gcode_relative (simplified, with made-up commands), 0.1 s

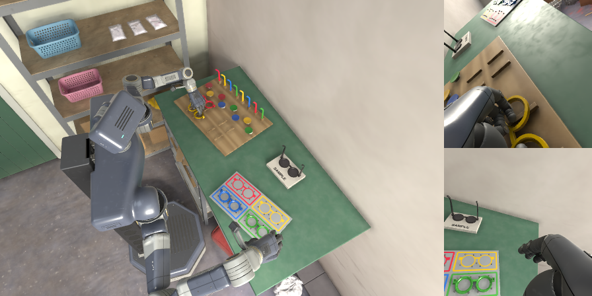R 421 -396 308, 1 39 -92, 100 6 3, 96, tips 15 -12 123, 21 106 124, 4 106 125, -13 107 122, -28 104 102. L 370 481 13, 0 0 -100, -34 94 0, 19, tips 16 -23 107, 17 -70 107, 6 -44 74, -9 -40 66, -21 -39 60. Base. Camera 228 -619 1274, 15 53 -83, 97 -26 0

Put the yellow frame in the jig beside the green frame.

T2 G91 G1 X0.0 Y0.0 Z0.0 A0.0 B0.0 C0.0 S12.4
T2 M100 (thumb) 0.5 -5.1 0.0
T2 M100 (index) 0.5 2.4 0.0
